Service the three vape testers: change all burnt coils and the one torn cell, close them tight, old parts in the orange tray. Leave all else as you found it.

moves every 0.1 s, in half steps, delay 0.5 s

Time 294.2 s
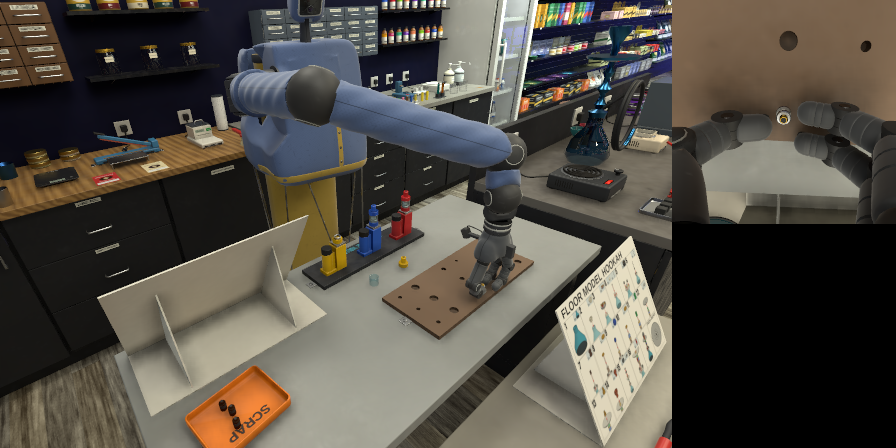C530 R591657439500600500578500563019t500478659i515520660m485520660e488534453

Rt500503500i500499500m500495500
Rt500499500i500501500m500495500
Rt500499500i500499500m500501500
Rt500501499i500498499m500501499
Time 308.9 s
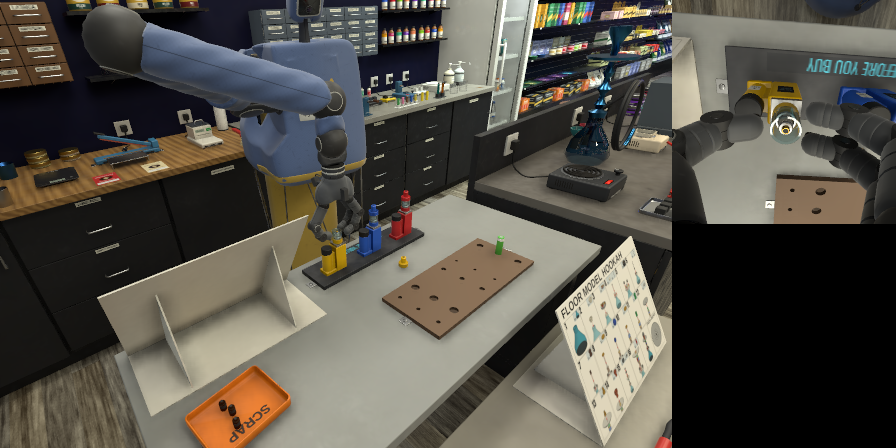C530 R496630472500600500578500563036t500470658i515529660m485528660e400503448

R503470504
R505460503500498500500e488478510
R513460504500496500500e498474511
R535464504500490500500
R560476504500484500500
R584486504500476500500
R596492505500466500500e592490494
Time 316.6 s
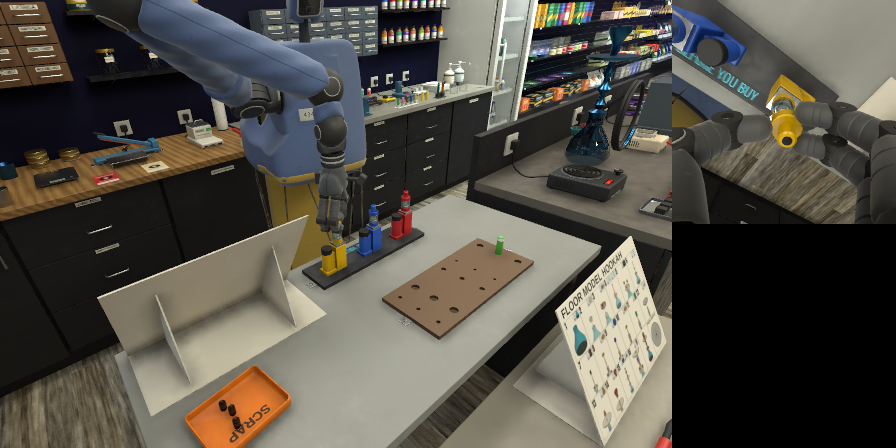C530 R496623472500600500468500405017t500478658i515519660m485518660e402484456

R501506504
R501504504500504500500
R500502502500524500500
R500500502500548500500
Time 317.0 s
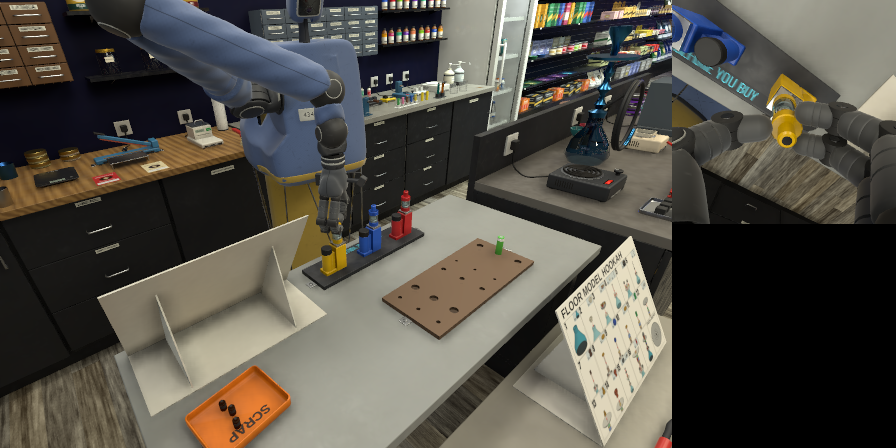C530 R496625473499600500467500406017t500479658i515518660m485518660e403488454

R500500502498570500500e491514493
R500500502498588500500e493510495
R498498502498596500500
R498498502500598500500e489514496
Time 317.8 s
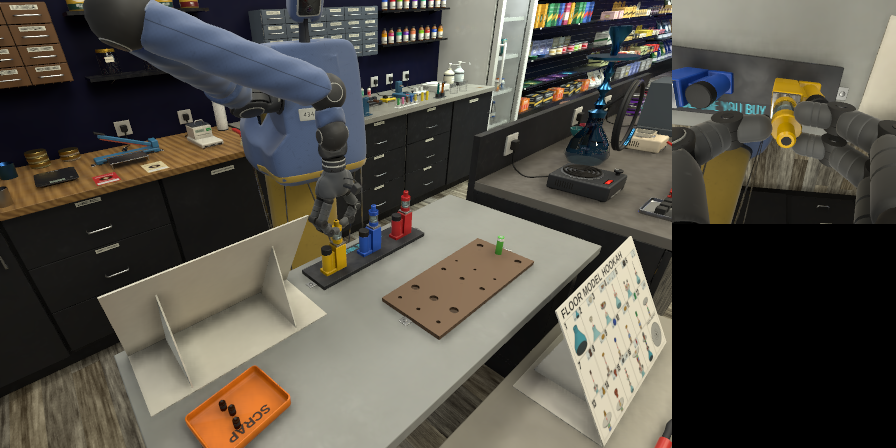C530 R496626473500600500410500456017t500478658i515518660m485518660e402493452

R499500504500598500500
R499500506498598500500e493512495
R499498506498600500500
R499498506500598500500e493512497
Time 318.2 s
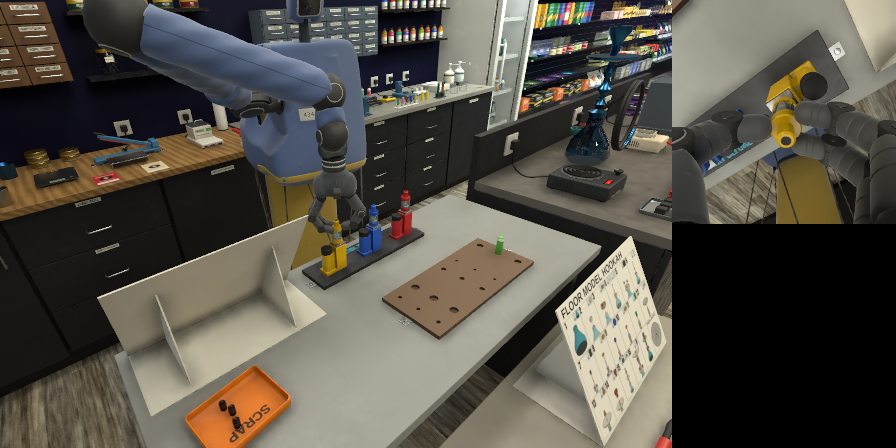C530 R497626473500600500404500527017t500478658i515517660m485517660e401495451

R499500506500598500500
R499500506500598500500e495514497
R501500506500598500500
R501498506498596502500e497512494
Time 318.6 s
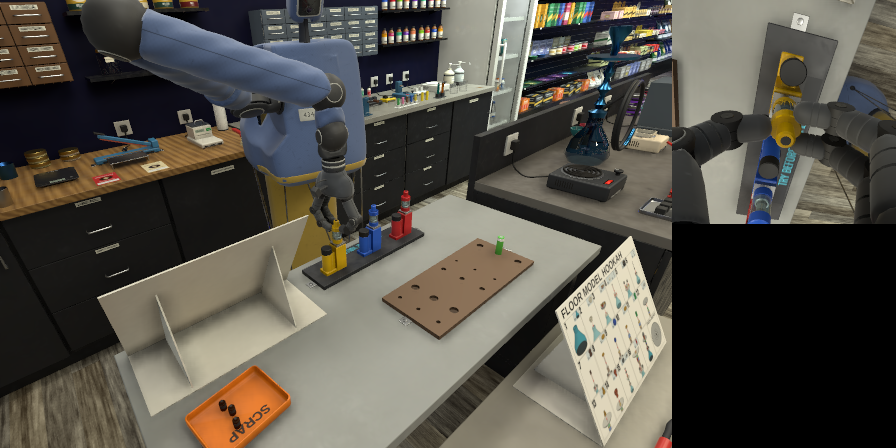C530 R496626472500600499447500585017t500478659i515517659m485517660e400497450

R501498506498596502500e502496500
R503500506500594500500e501492504
R503498506500598500500
R501498506500600500500e493512497
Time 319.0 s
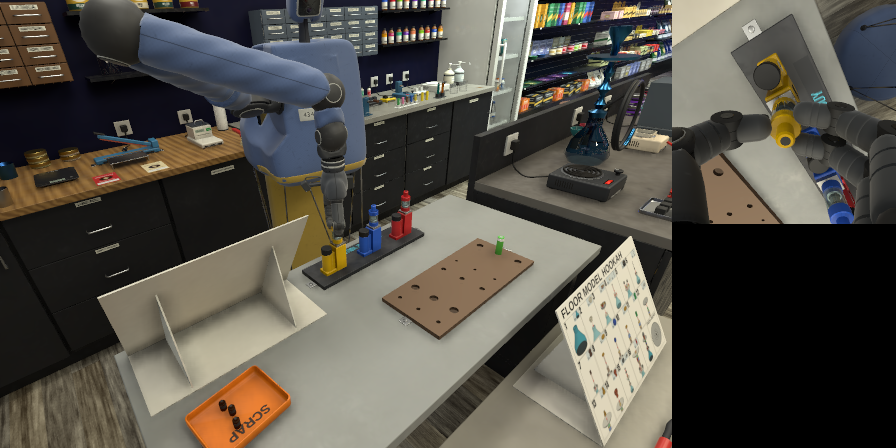C530 R496626472500600500507500600017t500478659i515517659m485517660e399499450

R503500506498598500500
R503500506498598500500e495514495
R503498506500598500500
R503498504500596500500e493512497
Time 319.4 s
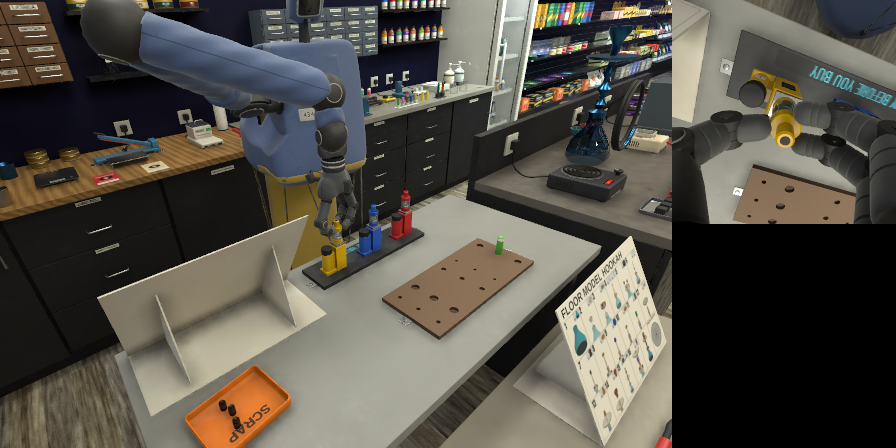C530 R496626473500600500571500571017t500478659i515517660m485517660e399498450

R503500504498598500500
R503498504498590500500e495510497
R503500504500576500500t500506497i500498499
R503500504500550500500t500503499i500499500m500498500
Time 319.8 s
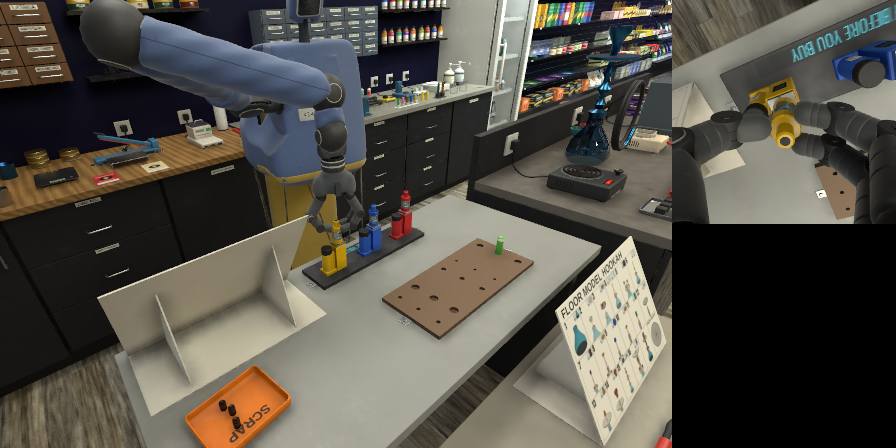C530 R496626473500600500600500496016t500478659i515517659m485517660e399500449

R502498502500528500500t500499500i500501500m500501500
R502498502500496500500t500498500i500502500m500502500e496500501
R503500504500464500500t500497500i500503500m500503500e498496502
R503498504500436500500t500496500i500504500m500504500
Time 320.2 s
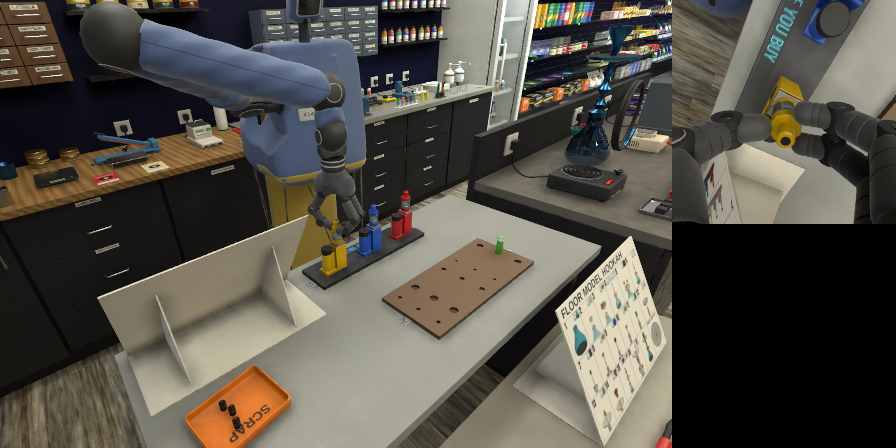C530 R496626473500600500579500439016t500478658i515517659m485517660e399502449

R500498502500416500500e496498503
R500498502500406500500
R501498504500404500500t500501500i500502500m500502500e494496501
R501498504500404500500i500502500m500502500
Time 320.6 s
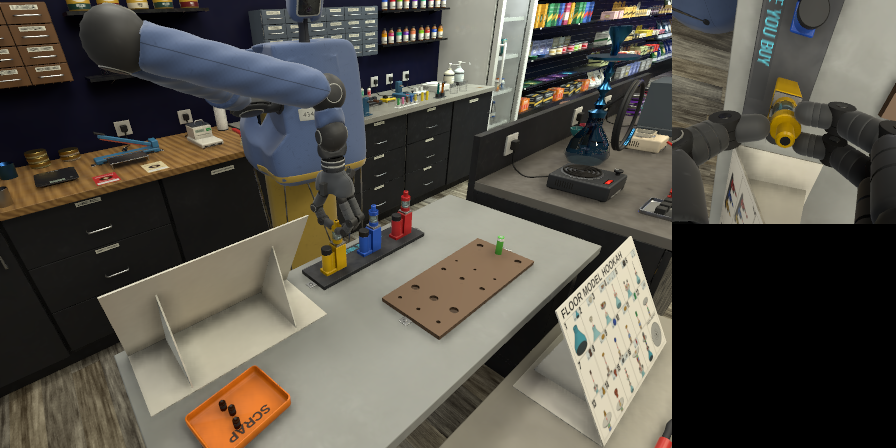C530 R496626473500600500582500443021t500476659i515519660m485519660e399502449

R500496502500402500500e499492504
R502496502500404500500
R503496504500404500500e498494502
R501498504500402500500
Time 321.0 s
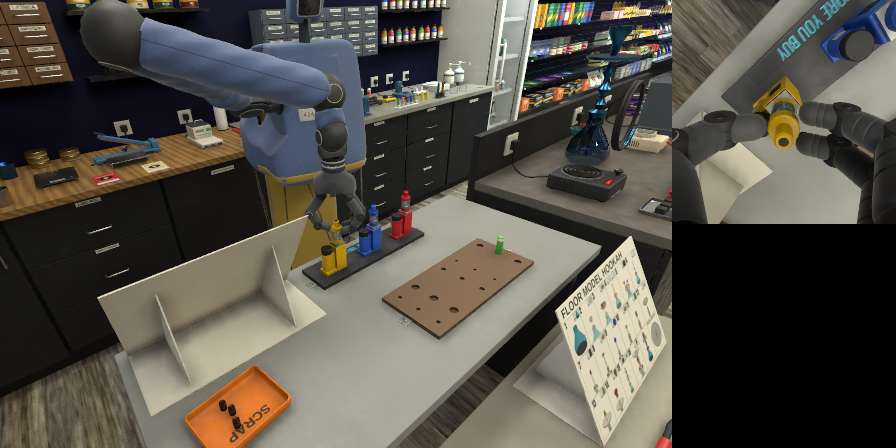C530 R496626473500600500600500507027t500473659i515522660m485522660e399500449

R500498502500404500500e501494504
R500498502500404500500
R501498504500404500500e501494504
R501498504500402500500
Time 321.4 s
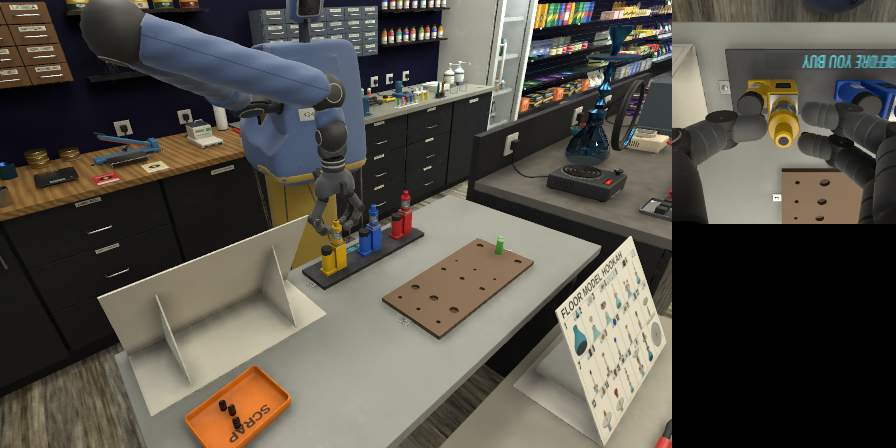C530 R496626473500600500570500572027t500474659i515524660m485524660e400498450

R503496504500402500500e500494502
R500496502500404500500
R500498502500404500500e499494504
R501498504500404500500
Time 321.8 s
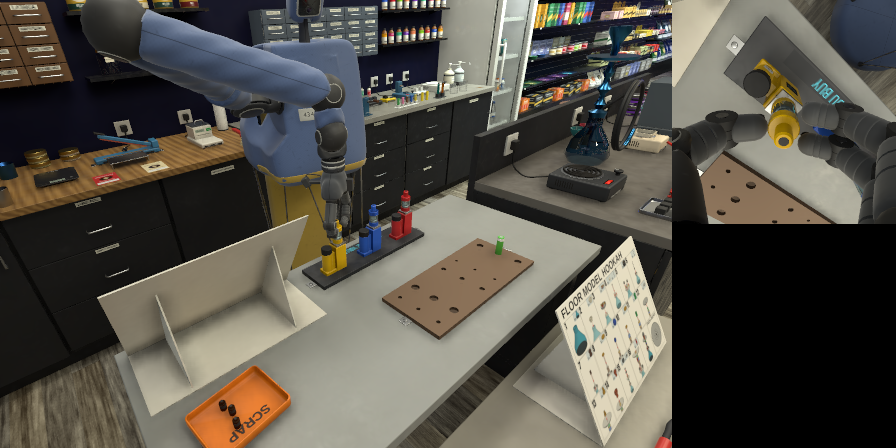C530 R496626473500600500505500600027t500474659i515524660m485524660e400496451

R501496504500402500500e501492504
R501498504500404500500
R501498504500404500500e498496502
R500498502500404500500
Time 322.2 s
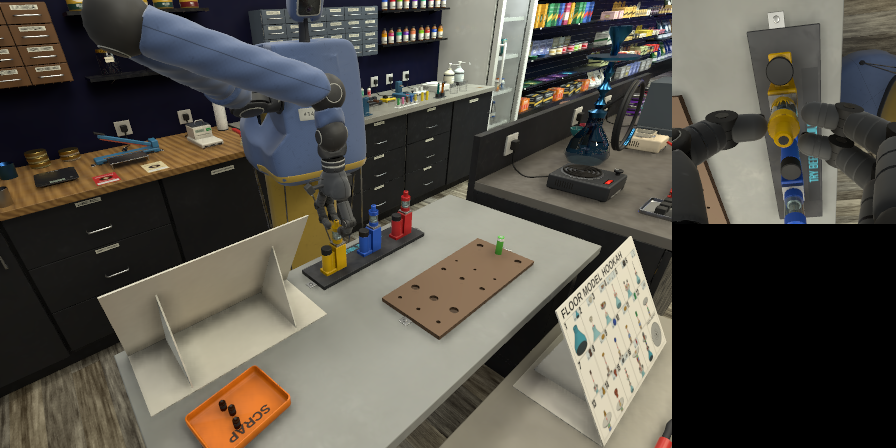C530 R496627473500600500430500571027t500474659i515524660m485524660e401494451

R502496502500404500500e499492504
R503496504500402500500
R501496504500402500500e501492504
R501498504500404500500
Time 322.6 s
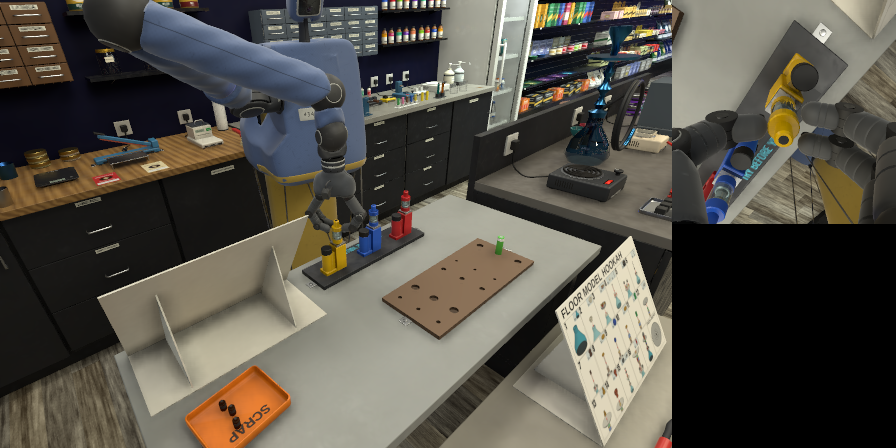C530 R496626473500600500400500507027t500474659i515524660m485524660e402492452

R500498502500404500500e499494504
R500498502502404500500
R500496502502406500500e499494504
R500498502500418500500
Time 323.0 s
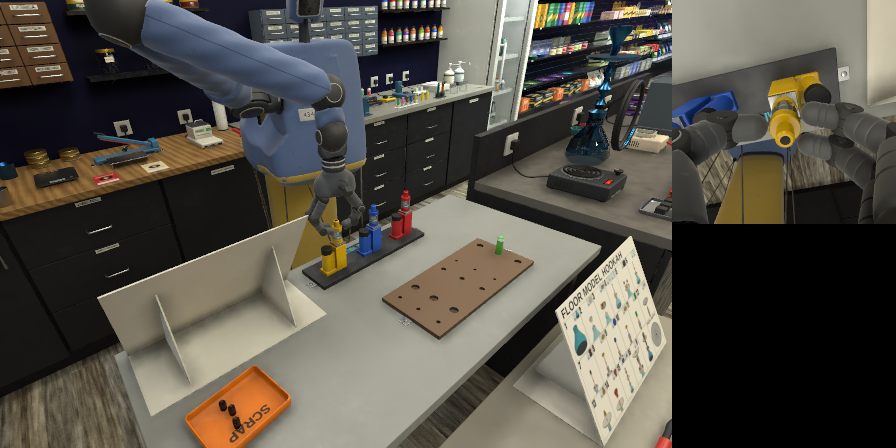C530 R496626473500600499421500439027t500474659i515524660m485524660e403490453

R503498504500434500500t500506500i500496500m500495500
R501498504500458500500
R500498502500478500500i500496500m500495500
R500498502t500498499i500496500m500495500
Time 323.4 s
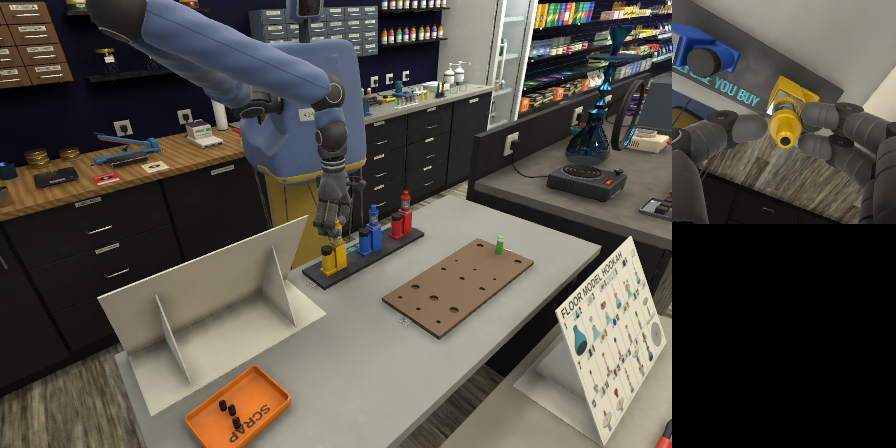C530 R496626473500600500480500402027t500474659i515524660m485524660e403488454

Rt500498499i500496500m500501500
Ri500495501m500501500
Rt500503499i500501500m500499499
R501496504500504500500t500505499i500500499m500496499
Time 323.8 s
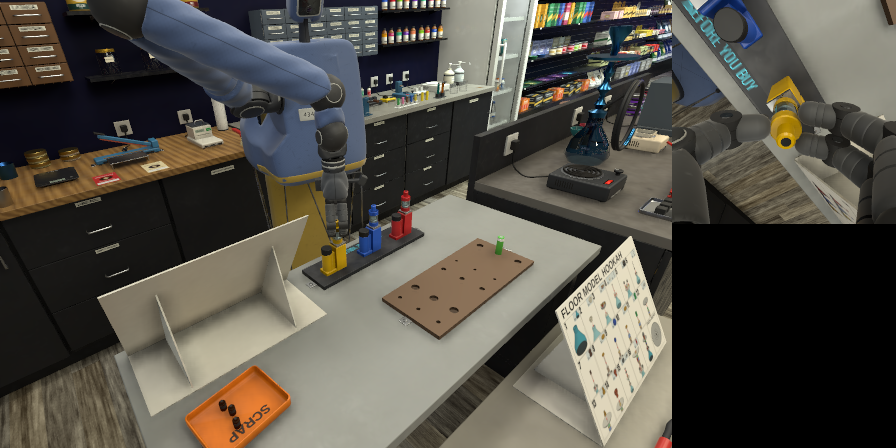C530 R496626473500600500508500400019t500478659i515520660m485520660e404487454

R501496504498524500500e498502500
R500498502498550500500i500498499e493516493
R500498502500574500500t500504498i500497498e478546481
R500498502500590500500t500505498m500496498
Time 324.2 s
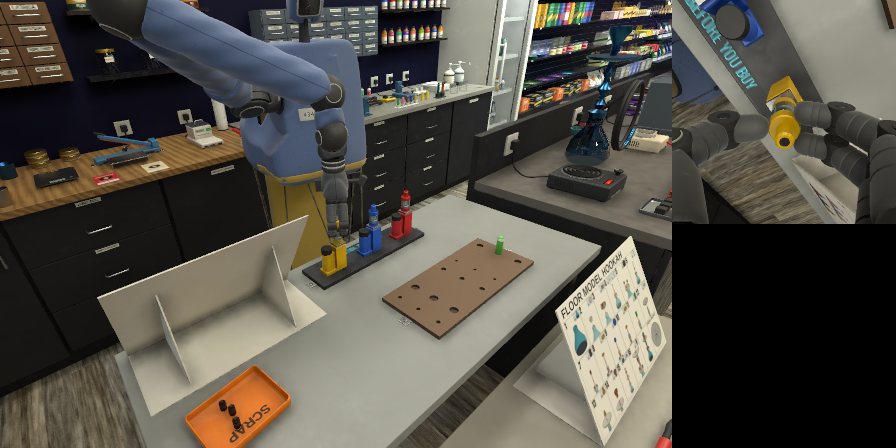C530 R496626473500600500507500400020t500476658i515517661m485520660e404487454

R500498502500596500500t500505497i500496498m500495498
R500496502498598500500t500506497
R500498502498596500500i500496498m500496498e493512497
R500498502500596500500t500508497i500495498m500494498
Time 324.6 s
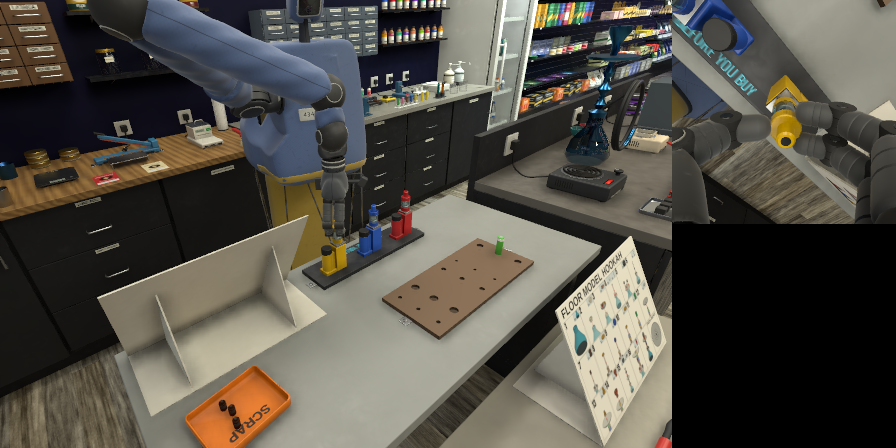C530 R496626473500600500465500406018t500478658i515518660m485518660e402491452

R500496502500598500500e491512497
R498496502498598500500
R499498504498598500500e495510497
R501498504500596500500
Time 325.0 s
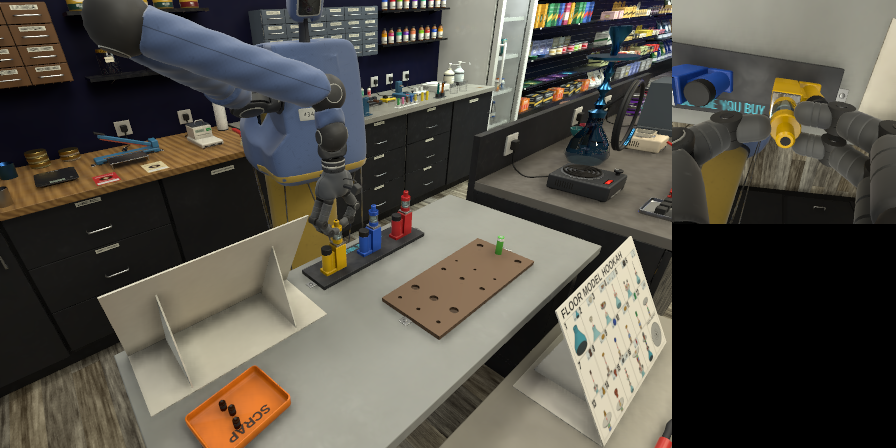C530 R496626473500600500412500453017t500478658i515518659m485517660e401495451

R499498504500596500500
R499498504498598500500e493512497
R499498504498596500500
R499498504500596500500e494510499
